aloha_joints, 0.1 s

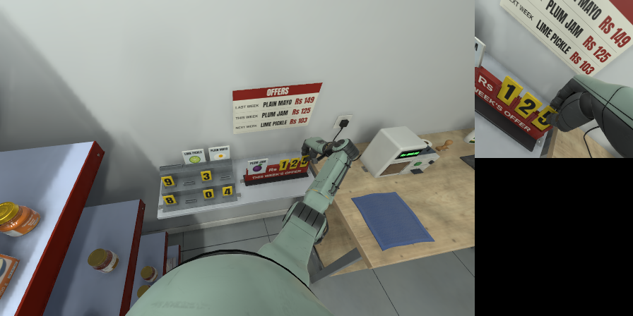R joints 45 44 55 36 -70 -57, 700 -424 133, 16 -1 -99, 98 13 16, 0, tips 19 46 149, 26 65 149, 5 64 150, -16 60 146. Torso joints 774. Base. Head -6 49. Camera 108 -9 852, 65 -7 -75, -11 -99 0
[0.777, 0.767, 0.962, 0.637, -1.217, -0.987, 0.00, 0.019, 0.046, 0.149, 0.026, 0.065, 0.149, 0.005, 0.064, 0.150, -0.016, 0.060, 0.146, 0.774, 0.000, 0.000, 0.000, -0.111, 0.852]

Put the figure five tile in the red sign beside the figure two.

[0.777, 0.767, 0.945, 0.640, -1.202, -0.998, 0.00, 0.020, 0.064, 0.143, 0.026, 0.057, 0.146, 0.006, 0.058, 0.147, -0.016, 0.060, 0.146, 0.774, 0.000, 0.000, 0.000, -0.111, 0.852]
